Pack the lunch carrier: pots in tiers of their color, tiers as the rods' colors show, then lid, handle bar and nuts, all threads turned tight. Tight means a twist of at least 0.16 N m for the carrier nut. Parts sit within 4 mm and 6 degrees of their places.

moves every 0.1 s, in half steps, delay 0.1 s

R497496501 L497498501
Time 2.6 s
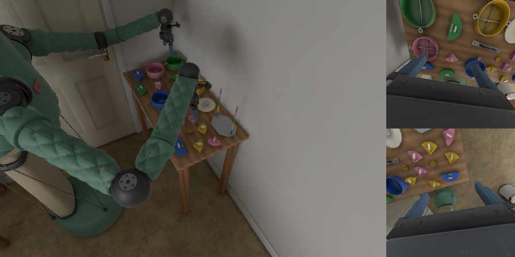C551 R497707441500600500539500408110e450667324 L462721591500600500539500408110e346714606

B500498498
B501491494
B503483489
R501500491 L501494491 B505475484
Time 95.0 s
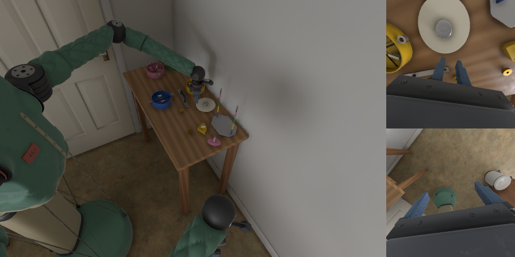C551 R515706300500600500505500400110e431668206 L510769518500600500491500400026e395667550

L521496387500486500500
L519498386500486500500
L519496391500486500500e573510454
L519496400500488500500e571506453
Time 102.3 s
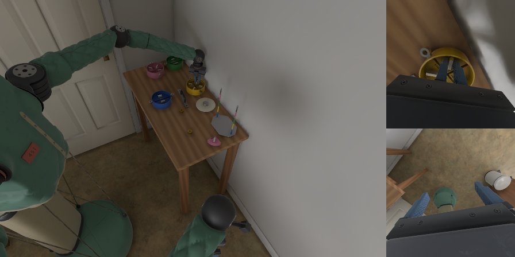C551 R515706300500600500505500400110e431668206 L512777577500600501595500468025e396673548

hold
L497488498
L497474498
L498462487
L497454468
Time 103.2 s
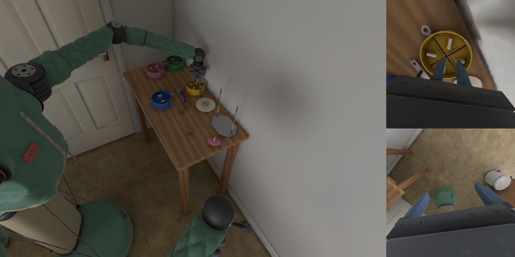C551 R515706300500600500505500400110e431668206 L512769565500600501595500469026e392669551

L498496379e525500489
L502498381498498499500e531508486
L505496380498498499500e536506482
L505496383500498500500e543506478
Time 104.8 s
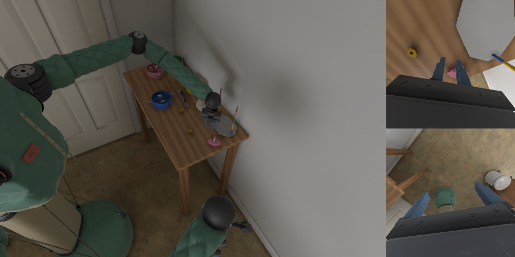C551 R515707300500600500505500400110e431668206 L529769463500600501597500475026e427670528

L520504442e549516447
L511510465501500498500
L504508486
hold
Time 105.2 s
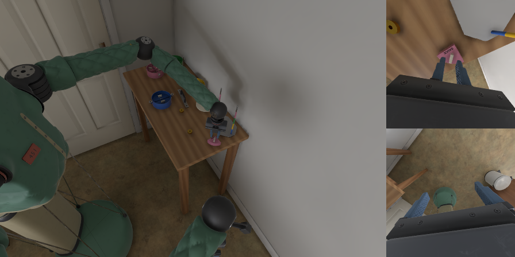C551 R515707299500600500505500400110e431668206 L534771449500600501597500476026e436672519

hold
hold
hold
hold
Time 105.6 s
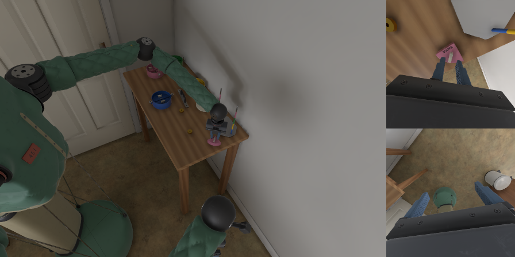C551 R515707299500600500505500400110e431668206 L534771448501600501597499475026e436672518

hold
L498498503
L497500505
hold
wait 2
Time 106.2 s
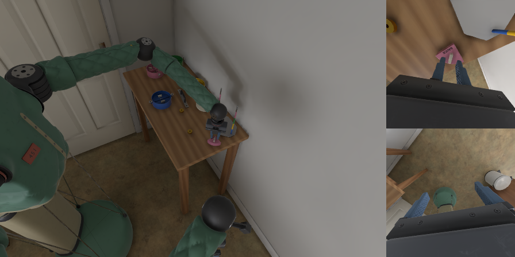C551 R515707300500600500505500400110e431668206 L534772449501600501597499475026e436672518

L497502501
L499510502499500502500
L499520502
L499526502
L497522501
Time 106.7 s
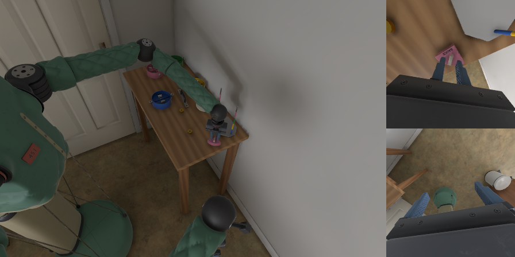C551 R515707299500600500505500400110e431668206 L534775449500600500597500475026e436674518

L497512501
L497504501
hold
L497496501500500500474
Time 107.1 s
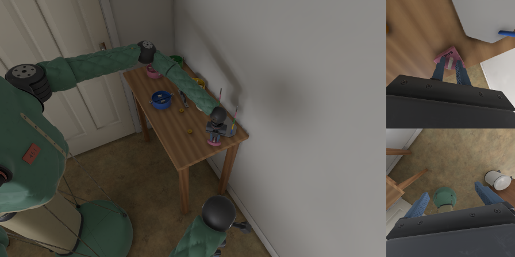C551 R515707300500600500505500400110e431668206 L534778449500600500597500476026e436676517

L497496501
hold
hold
hold
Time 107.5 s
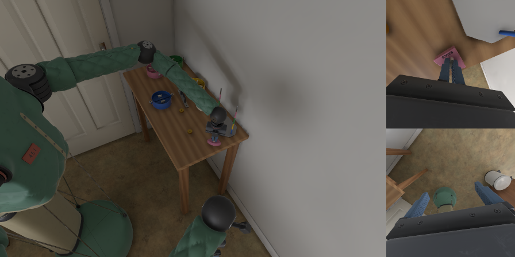C551 R515707299500600500505500400110e431668206 L534778449500600500597500476007e436676517

hold
L497484501
L496466502498500499500
L492440509e500478504
L483426525e491468516
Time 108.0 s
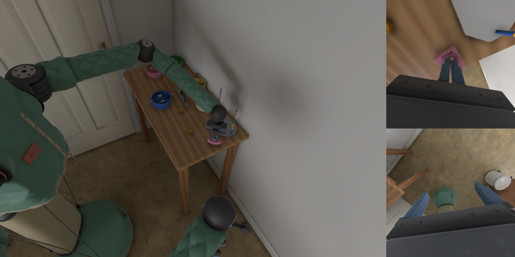C551 R515707300500600500505500400110e431668206 L534774449500600500597500475007e436675518

L470438552
L452466579
L440484595
L434494603e437494553
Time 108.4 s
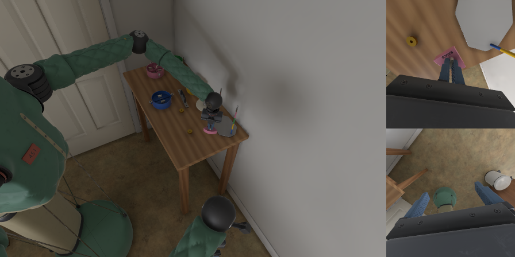C551 R515707299500600500505500400110e431668206 L526763462500600500597500475007e427668528

L432500602500502500500e437494549
L429498602e430496549
L428498601e426498547
L430496598e430498541
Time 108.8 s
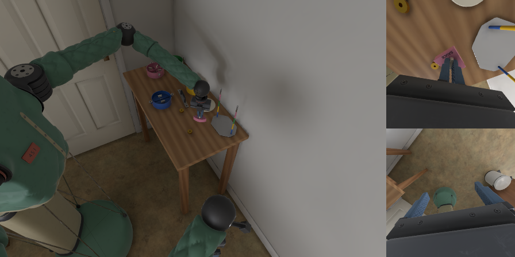C551 R515707300500600500505500400110e431668206 L512763485501600500597499475007e408666542

L429498600e427498539
L429496600500502500500e430498533
L431496596
L430496598
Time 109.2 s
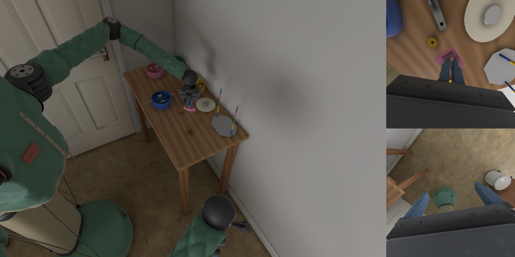C551 R515706300500600500505500400110e431668206 L497763507501600499596499474007e388664553

L430498598
L429496600502502501500
L429496600
L429496595
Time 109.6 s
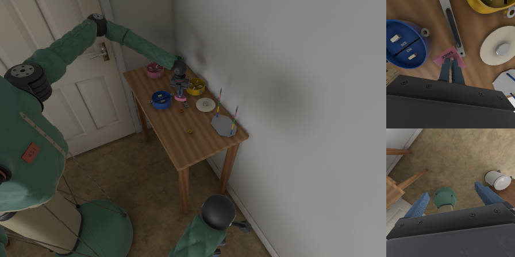C551 R515706300500600500505500400110e431668206 L481763529501600500596499473007e368663560

L428496597
L430496598
L429496600500502500500
L430496598
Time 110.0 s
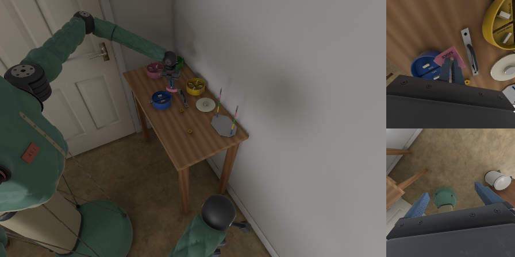C551 R515706300500600500505500400110e431668206 L466763551500600500596500472007e350662563

L431496596
L431494596
L429496600502502501500
L427496599
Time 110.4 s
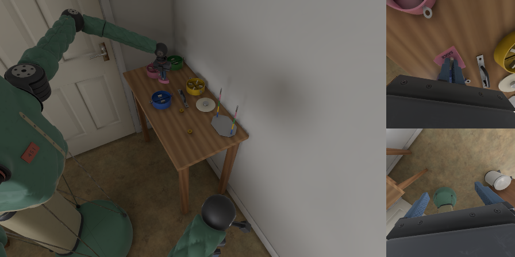C551 R515706300500600500505500400110e431668206 L451763573500600499596500472007e335660564

Re509504512 L431496596e466500499
L433496593
L436496590
L446498570
